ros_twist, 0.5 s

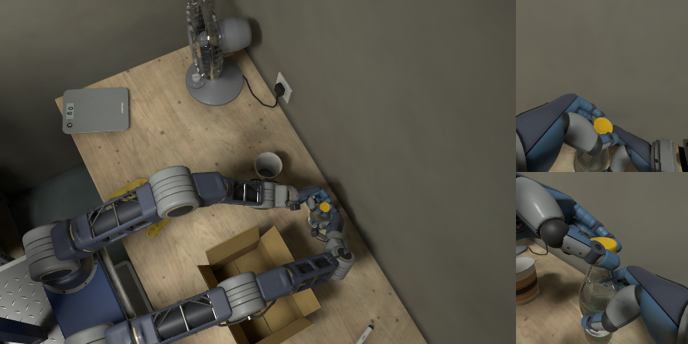R 919 -58 1022, -17 67 -72, 96 27 1, 52, tips 9 9 105, 18 72 107, 4 74 105, -11 73 102. L 921 -69 1109, 39 -80 -46, -90 -44 1, 10, tips 11 -22 104, 15 -49 104, 5 -41 55, -9 -36 47. Camera 422 -279 2505, 25 27 -93, 87 -48 9

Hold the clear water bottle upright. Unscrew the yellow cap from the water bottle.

right_twist: {linear: {x: 0.000, y: 0.000, z: 0.000}, angular: {x: 0.00, y: 0.00, z: 0.00}}
right_gripper: {position: 0.037}
right_thumb: {thumb_x: 0.005, thumb_y: -0.002, thumb_z: -0.001}
right_index: {index_x: 0.000, index_y: 0.000, index_z: 0.000}
right_middle: {middle_x: 0.000, middle_y: 0.000, middle_z: 0.000}
right_ring: {ring_x: 0.000, ring_y: 0.000, ring_z: 0.000}
left_twist: {linear: {x: 0.004, y: 0.002, z: 0.000}, angular: {x: 0.00, y: 0.00, z: 0.51}}
left_gripper: {position: 0.000}
left_thumb: {thumb_x: 0.001, thumb_y: -0.002, thumb_z: -0.002}
left_index: {index_x: 0.000, index_y: 0.001, index_z: 0.003}
left_middle: {middle_x: 0.000, middle_y: 0.000, middle_z: 0.000}
left_ring: {ring_x: 0.000, ring_y: -0.003, ring_z: -0.001}
